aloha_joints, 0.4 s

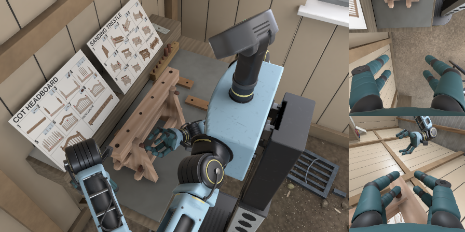R joints -18 17 -44 108 -25 38 39, 297 98 280, 40 79 46, -1 -50 87, 28, tips 19 -22 131, 19 22 131, -19 22 131, -19 -22 131. L joints 133 96 -107 131 101 -107 35, 334 361 394, 10 -1 -99, -99 3 -10, 72, tips 19 44 131, 19 -44 131, -19 -44 131, -19 44 131. Torso joints 815. Base. Camera -14 578 1201, 26 -55 -80, -91 -42 0
[2.319, 1.683, -1.873, 2.287, 1.755, -1.867, 0.609, 0.65, 0.019, 0.044, 0.131, 0.019, -0.044, 0.131, -0.019, -0.044, 0.131, -0.019, 0.044, 0.131, -0.317, 0.295, -0.776, 1.882, -0.439, 0.659, 0.686, 0.25, 0.019, -0.022, 0.131, 0.019, 0.022, 0.131, -0.019, 0.022, 0.131, -0.019, -0.022, 0.131, 0.815, 0.000, 0.000, 0.000]

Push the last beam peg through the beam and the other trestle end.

[2.319, 1.683, -1.873, 2.287, 1.755, -1.867, 0.609, 0.65, 0.019, 0.044, 0.131, 0.019, -0.045, 0.131, -0.019, -0.044, 0.131, -0.019, 0.045, 0.130, -0.290, 0.288, -0.772, 1.861, -0.433, 0.659, 0.700, 0.25, 0.019, -0.022, 0.131, 0.019, 0.022, 0.131, -0.019, 0.022, 0.131, -0.019, -0.021, 0.131, 0.815, 0.000, 0.000, 0.000]
